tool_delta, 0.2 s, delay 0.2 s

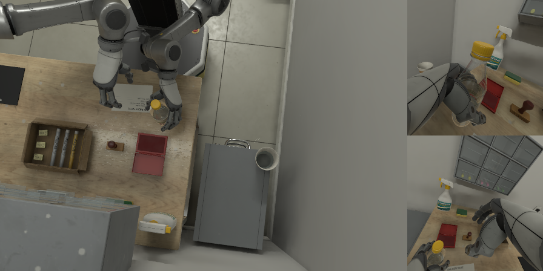R -243 999 282, 14 97 -21, -48 -11 -87, 64, tips 12 11 134, 26 91 136, 7 91 135, -11 43 71. L -180 1226 254, -55 66 -51, -67 1 74, 78, tips 11 -3 134, 25 -98 136, 7 -97 136, -12 -103 132. Camera 1495, -1 99 15, 100 1 0

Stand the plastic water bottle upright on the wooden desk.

R500500500500500500501t500500500i500501500m500499500r500500500 L498501495500500500512t499507500i500493500m500492499r500493500
